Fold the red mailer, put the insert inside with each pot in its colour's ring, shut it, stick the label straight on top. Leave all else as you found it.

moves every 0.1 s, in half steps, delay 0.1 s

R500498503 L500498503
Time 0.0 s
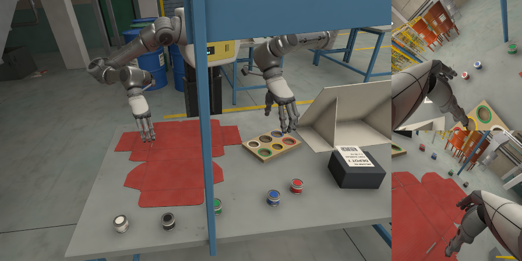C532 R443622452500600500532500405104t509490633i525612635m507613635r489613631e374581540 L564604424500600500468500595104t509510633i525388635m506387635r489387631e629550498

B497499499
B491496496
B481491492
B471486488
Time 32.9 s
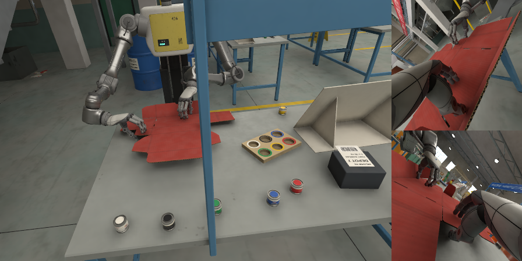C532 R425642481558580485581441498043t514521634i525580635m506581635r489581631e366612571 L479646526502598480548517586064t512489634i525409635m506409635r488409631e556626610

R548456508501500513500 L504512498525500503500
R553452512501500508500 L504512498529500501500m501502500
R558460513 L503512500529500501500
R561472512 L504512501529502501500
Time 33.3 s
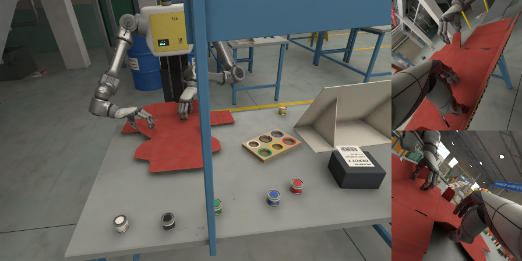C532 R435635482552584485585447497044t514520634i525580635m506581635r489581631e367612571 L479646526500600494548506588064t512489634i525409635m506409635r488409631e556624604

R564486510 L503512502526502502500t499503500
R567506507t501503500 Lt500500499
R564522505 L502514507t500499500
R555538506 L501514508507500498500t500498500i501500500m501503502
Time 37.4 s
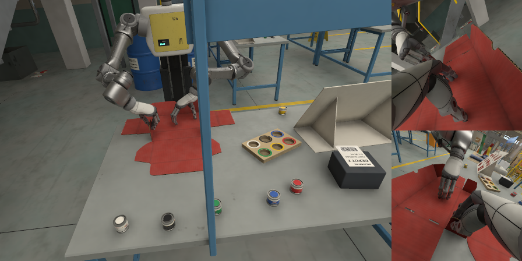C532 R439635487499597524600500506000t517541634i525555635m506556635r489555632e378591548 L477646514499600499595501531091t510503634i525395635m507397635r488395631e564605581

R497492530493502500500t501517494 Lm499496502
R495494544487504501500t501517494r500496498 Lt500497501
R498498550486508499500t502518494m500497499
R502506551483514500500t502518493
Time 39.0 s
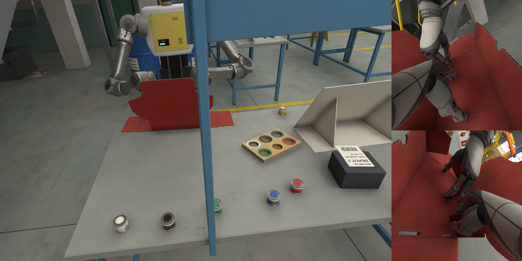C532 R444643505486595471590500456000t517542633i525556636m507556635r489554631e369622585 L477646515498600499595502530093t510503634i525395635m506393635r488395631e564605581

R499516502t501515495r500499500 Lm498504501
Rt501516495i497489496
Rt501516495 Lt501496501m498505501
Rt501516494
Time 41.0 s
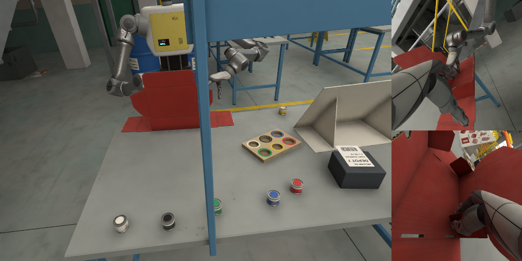C532 R445645506485594469589499455000t517543634i524556636m506554634r489552630e369624587 L514626541463591484586541531104t509510633i525388635m506388636r488386631e599595629

Rt505537480 L591534565490494530500e483518621
Rt505537480 L589542565490492530500
Rt505537480 L576558556490492530500
Rt505537480 L551584535490490527500
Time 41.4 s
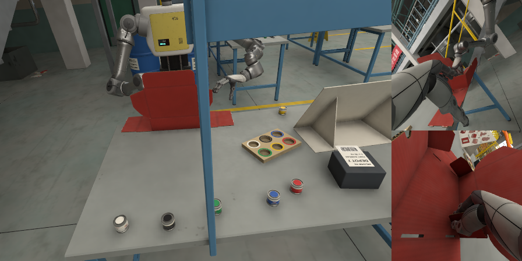C532 R445645506485594469589499455000t517542634i524556636m506554634r489552630e369624587 L533633554445579474573561532104t509510633i525388635m506388636r488386631e596598656

Rt505537480 L528606516491490523500
Rt505537480 L511616506490488520500
Rt505537480 L501612496491488518500e433566480
Rt505537480 L493602482494490515500e444554458
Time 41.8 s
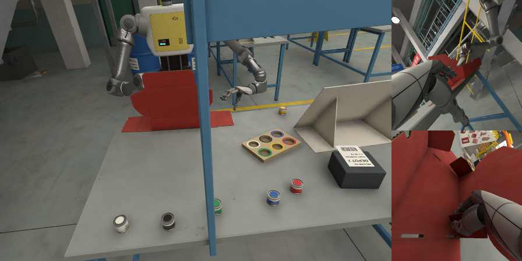C532 R445645506485594469589499455000t517542634i524556636m506554634r489552630e369624587 L541652558434565463557576531104t509510633i525388635m506388636r488386631e580613663

Rt505537480 L487578463496494509500
Rt505537480 L479540440498496503500
Rt505537480 L479510437
Rt505537480 L487498463
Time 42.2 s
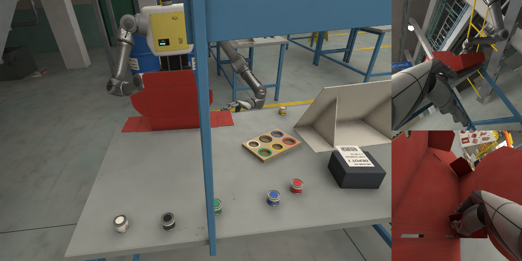C532 R445645506485594469589500455000t517542634i524556636m506554634r489552630e369623587 L538668550430557456548582530104t509510633i525388635m506388636r488386631e570623652

Rt505537480
Rt505537480
Rt505537480
Rt505537480
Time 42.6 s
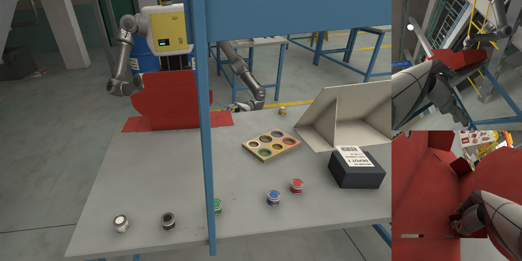C532 R445645506485594469589499455000t517542634i524556636m506554634r489552630e369623587 L537668546431557456549582530104t509510633i525388635m506388636r488386631e570624648

Rt505537480
Rt505537480 L500502500
Rt505537480
Rt505537480
Rt505537480
Rt505537480
Rt505537480
Rt505537480 Le484512501
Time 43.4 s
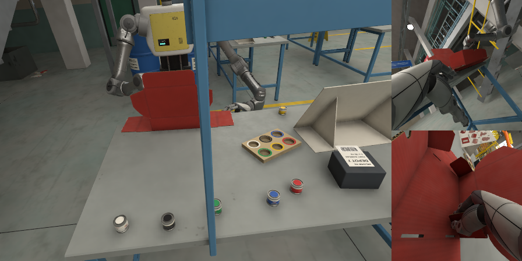C532 R445645506485594469589499455000t517542634i524556636m506554634r489552630e369623587 L537668546431558456549582530104t509510633i525388635m506388636r488386631e570624648

Rt505537480 Le460526500
Rt505537480 Le445532497
Rt505537480 Le439532492
Rt505537480 Le446526490
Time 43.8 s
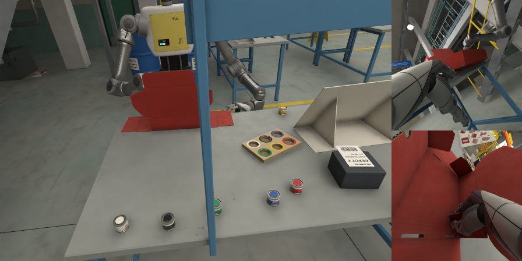C532 R445645506485594469589500455000t517542634i524556636m506554634r489552630e369624587 L537668546431557456549582530104t509510633i525388635m506388636r488386631e563628648

Rt505537480
Rt505537480
Rt505537480
Rt505537480
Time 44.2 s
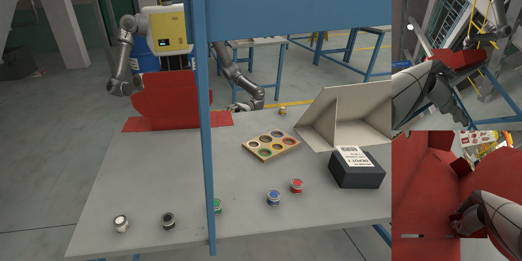C532 R445645506485594469589499455000t517542634i524556636m506554634r489552630e369624587 L537668546431558456549582530104t509510633i525388635m506388636r488386631e556631647

Rt505537480
Rt505537480 L498484499t501495501i500505501m500503500r500503500
Rt505537480 L498454496t501493501i500507501m500505500r500505500
Rt505537480 L505440484502502501500r500505500
Rt505537480 L515454459500506503500t500499500i500501500m500499500r500504500
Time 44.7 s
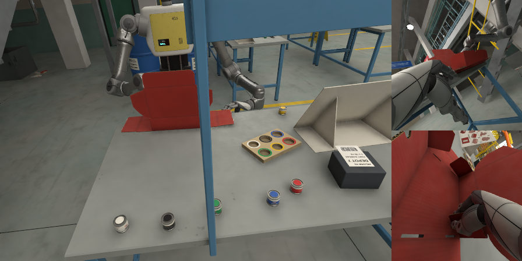C532 R445645506485594469589499455000t517542634i524556636m506554634r489552630e369624587 L537664545431558456549582530098t509506634i525393636m506390636r488390631e556631648

Rt505537480 L514462443504504505500t500494501i500502500m500502500
Rt505536480 L497452450507498510500t500486501i500507501m500504500
Rt505536480 L479438467512492514500t500478501i500512501m500506500
Rt505537480 L468434476513488517500t499506499i500497500m500500499
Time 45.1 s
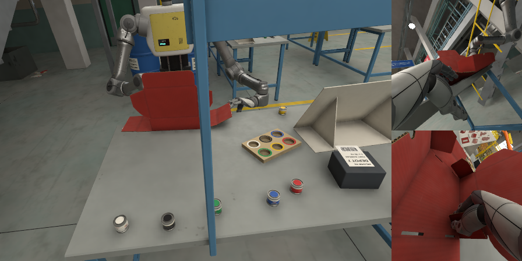C532 R445645505485594469589499455000t517543633i524556636m506554634r489552630e370624587 L539654536428556459546583532086t511498635i525397636m507395636r488394631e560630641

Rt505536480 L463444486516486519500i500493499
Rt505536480 L458458499518486523500m500495499
Rt505536480 L454464506518484526500t499505499m500498500
Rt505536480 L451468509520482527500i501496499
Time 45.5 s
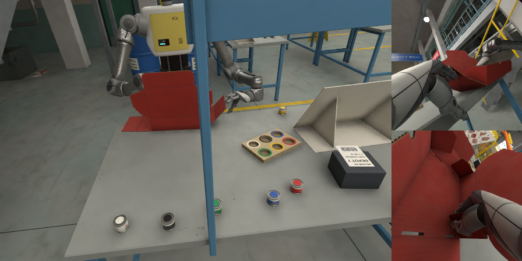C532 R445645505485594469589499455000t517543633i524556636m506554634r489552630e370624587 L531643533424551459531583546090t510502634i524397636m507395635r488394631e557631645

Rt505536481 L451470509521482525500
Rt505536481 L449474512521484525500i501496499
Rt505536481 L446476512518484526500
Rt505536480 L446478512518484526500i501497499
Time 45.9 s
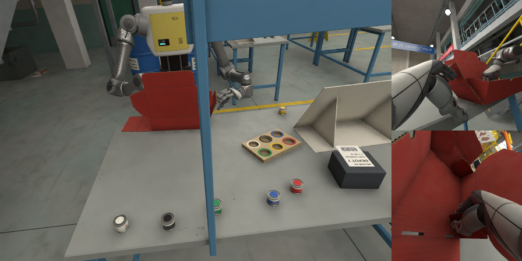C532 R445645505485594469589499455000t517543633i524556636m506554634r489552630e370624587 L521636535421543457509578562093t510504634i525395636m507394635r488394631e549633655

Rt505536480 L443480513519484524500
Rt505536481 L442482512519484524500
Rt505536481 L437486511519484524500i501500500
Rt505536481 L433490510521484525500e453502537
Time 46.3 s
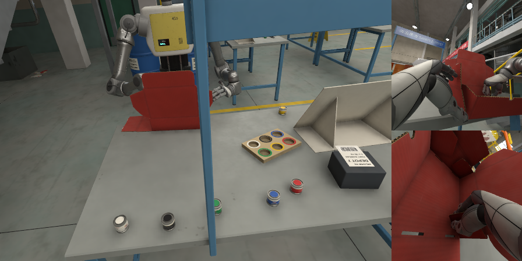C532 R445645505485594469589499455000t517543633i524556636m506554634r489552630e370624587 L510631537419534453487568572095t510504634i525392635m507394635r488394631e541634664

Rt505536481 L444492508516486522500i500502500e464500528
Rt505536481 L469496505e482500514
Rt505536481 Le495500504
Rt505536481 Li500502501
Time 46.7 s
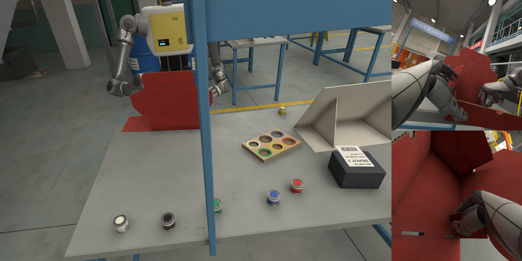C532 R445645505485594469589499455000t517543633i524557636m506554634r489552630e370624587 L499629538419528449471556577094t510504634i525393634m507394635r488394631e534634670

Rt505536481
R496520502502498501500t505536480 L501500496t500498500i500507501m500504500r500503500
R496520502502496501500t505536481 L505498484496504499500t501494500i500510500m500507500r500506500
R496522502502494501500t505536481 L507496480491504498500t501492500i500513500m500510500r500509500
